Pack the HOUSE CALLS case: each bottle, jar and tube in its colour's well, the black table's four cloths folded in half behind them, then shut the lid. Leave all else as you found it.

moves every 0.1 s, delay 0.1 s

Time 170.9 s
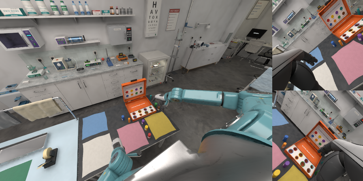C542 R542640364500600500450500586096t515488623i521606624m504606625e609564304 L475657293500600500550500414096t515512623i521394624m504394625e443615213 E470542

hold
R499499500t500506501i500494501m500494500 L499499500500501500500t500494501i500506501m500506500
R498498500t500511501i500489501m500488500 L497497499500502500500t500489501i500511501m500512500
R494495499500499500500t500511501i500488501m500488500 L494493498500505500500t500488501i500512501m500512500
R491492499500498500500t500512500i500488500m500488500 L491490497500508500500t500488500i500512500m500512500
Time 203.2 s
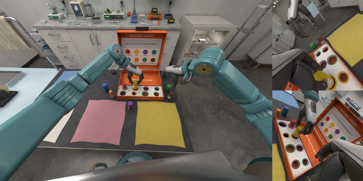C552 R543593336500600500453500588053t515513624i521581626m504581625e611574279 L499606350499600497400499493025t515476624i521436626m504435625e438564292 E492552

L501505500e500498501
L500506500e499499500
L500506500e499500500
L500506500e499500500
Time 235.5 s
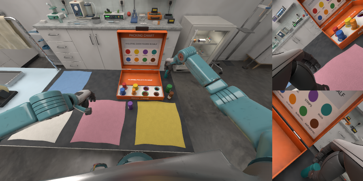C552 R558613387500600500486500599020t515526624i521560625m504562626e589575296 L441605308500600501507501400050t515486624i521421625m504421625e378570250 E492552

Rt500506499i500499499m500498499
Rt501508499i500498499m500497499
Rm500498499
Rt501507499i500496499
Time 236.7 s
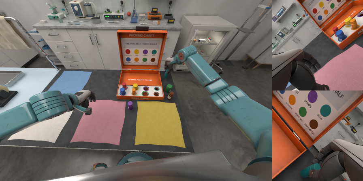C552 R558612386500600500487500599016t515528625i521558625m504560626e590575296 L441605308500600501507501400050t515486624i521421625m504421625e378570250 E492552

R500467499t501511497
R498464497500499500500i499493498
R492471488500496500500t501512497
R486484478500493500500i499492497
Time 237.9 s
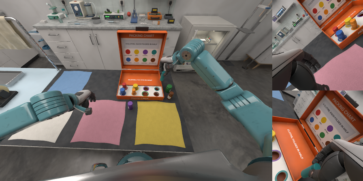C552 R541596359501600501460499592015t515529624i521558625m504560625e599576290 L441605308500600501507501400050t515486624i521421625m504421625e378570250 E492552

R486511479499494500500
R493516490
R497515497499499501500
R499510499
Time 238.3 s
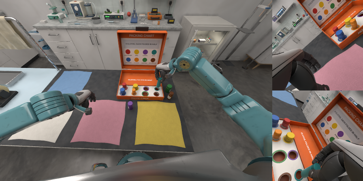C552 R535600350501600501452500588015t515529624i521558625m504560625e600579287 L441605308500600501507501400050t515486624i521421625m504421625e378570250 E492552

R500505500
hold
hold
hold
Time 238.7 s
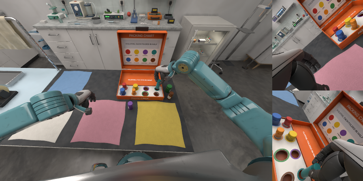C552 R535603350500600500451500587015t515529624i521558625m504560625e600580286 L441605308500600501507501400050t515486624i521421625m504421625e378570250 E492552

R500501500
R499502500
R499504500500500499500
R499504500
R500504500
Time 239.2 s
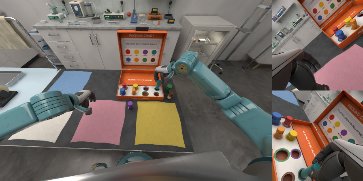C552 R534604350501600500451500587015t515529624i521558625m504560625e599580286 L441605308500600501507501400050t515486624i521421625m504421625e378570250 E492552

R500505500
R500506500
R500506500
R500505500
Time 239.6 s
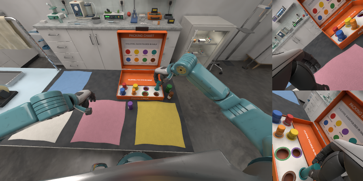C552 R534606350501600500451500587015t515529624i521558625m504560625e599581285 L441605308500600501507501400050t515486624i521421625m504421625e378570250 E492552

R500505500
R500506500
R500506500
R500506500
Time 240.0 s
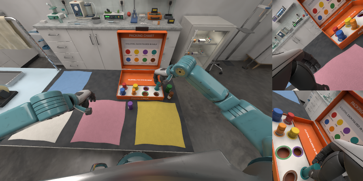C552 R534608350501600500451500587015t515529624i521558625m504560625e599582285 L441605308500600501507501400050t515486624i521421625m504421625e378570250 E492552

R500506500
R500506500
R500505500
R500505500
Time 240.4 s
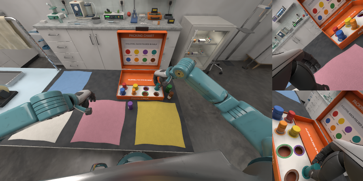C552 R534611350501600500451500587015t515529624i521558625m504560625e599583284 L441605308500600501507501400050t515486624i521421625m504421625e378570250 E492552

R500506500
R500505500
hold
hold
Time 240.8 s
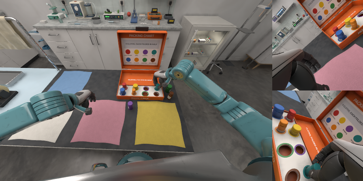C552 R534612350501600500451500587015t515528624i521557625m504560625e599583283 L441605308500600501507501400050t515486624i521421625m504421625e378570250 E492552

R500500500
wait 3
Rt500508498i500496499m500497499
Rt500501500i500499500m500499500
Rt500499500i500501500m500501500
Rt500499500i500501500m500501500
Rt500498500i500502500m500502500
Rt500498500i500503500m500503500
Rt500493500i500511500m500509500
Rt500492500i500513500m500511500
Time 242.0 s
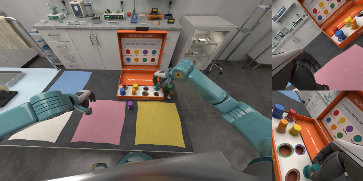C552 R534612350501600500451500587021t515525624i521560625m504563626e599583283 L441605308500600501507501400050t515486624i521421625m504421625e378570250 E492552

Rt500496500
hold
hold
hold
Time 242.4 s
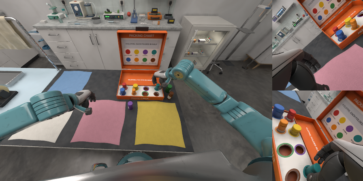C552 R534612350501600500451500587038t515520624i521573625m504573626e599583283 L441605308500600501507501400050t515486624i521421625m504421625e378570250 E492552

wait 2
R500497500t500497500i500504500m501504500
R500493500t500493500i500507500m501507500
R500485500m500506500
R498478499
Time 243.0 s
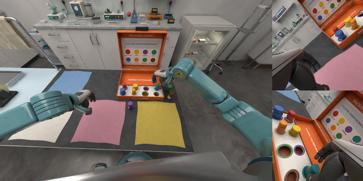C552 R534610350501600500451500587047t515516624i521578625m504578626e599583284 L441605308500600501507501400050t515486624i521421625m504421625e378570250 E492552

R491477494500498500500
R482482487500496500500
R473491480500494500500
R466499475500493500500
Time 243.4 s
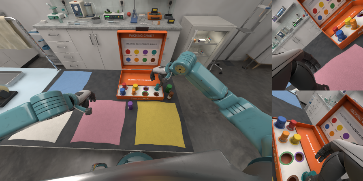C552 R529602346501600501448500585052t515513624i521580625m504580626e598581287 L441605308500600501507501400050t515486624i521421625m504421625e378570250 E492552

R463502474500492500500
R463503473500491500500
R463503473499492500500
R463503473499492500500
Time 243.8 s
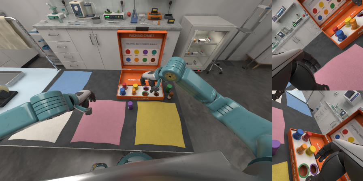C552 R514603335501600501438500579052t515513624i521580625m504580626e590584289 L441605308500600501507501400050t515486624i521421625m504421625e378570250 E492552

R464502474500492501500
R464503474500492501500
R464504474500491500500
R467505475500492500500
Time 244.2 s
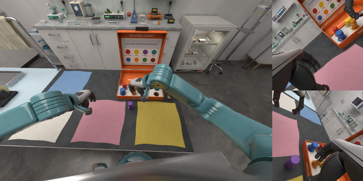C552 R498604324500600501429500571052t515513624i521580625m504580626e580588291 L441605308499600501507501400050t515486624i521421625m504421625e378570250 E492552

R477511483499495500500
R488515491499497500500
R495515496
R499511499
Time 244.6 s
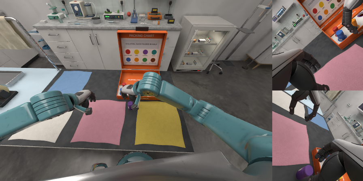C552 R490609317501600500425501566052t515513624i521580625m504580626e573591290 L441605308500600501507501400050t515486624i521421625m504421625e378570250 E492552

R500505500
hold
hold
R500506500500500501500t500503500i500498500m500497500
R501511500t501505500m500498500
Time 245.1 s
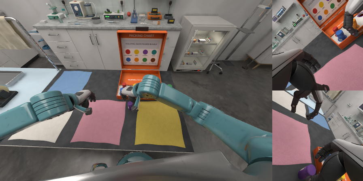C552 R490611317501600500424501566052t515513624i521580625m504580626e573592289 L441605308500600501507501400050t515486624i521421625m504421625e378570250 E492552

R501514500t500503500m500498500
R501513500t500504500i500497500m500498500
R500508500t500499500i500499500m500499500
Rt500499500
